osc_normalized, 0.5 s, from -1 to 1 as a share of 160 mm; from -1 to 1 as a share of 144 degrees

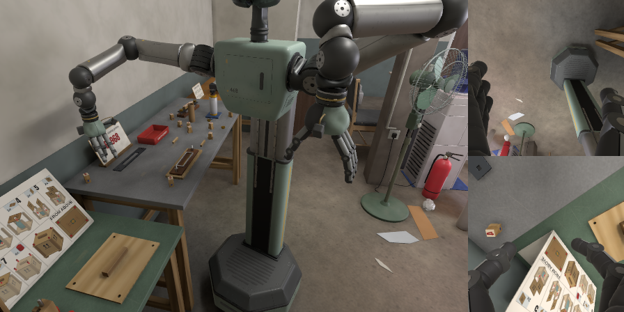R 450 -529 205, 0 0 -100, 20 98 0, 65, tips 0 -45 145, 23 102 129, 0 38 146, -23 102 129. L 423 361 427, 0 0 -100, 0 -100 0, 126, tips 0 76 145, 23 -74 147, 0 -74 147, -23 -74 147. Base. Camera 985 482 757, -73 -46 -50, -53 85 0

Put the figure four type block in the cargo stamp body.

[0.053, -0.686, -0.463, 0.001, 0.000, -0.031, 0.10, 0.000, 0.016, -0.002, 0.000, 0.006, 0.001, 0.000, -0.003, 0.006, 0.000, 0.006, 0.001, 0.000, -0.002, 0.000, 0.000, 0.000, 0.000, -1.00, 0.000, 0.000, 0.000, 0.000, 0.000, 0.000, 0.000, 0.000, 0.000, 0.000, 0.000, 0.000, 0.000, 0.000, 0.000]
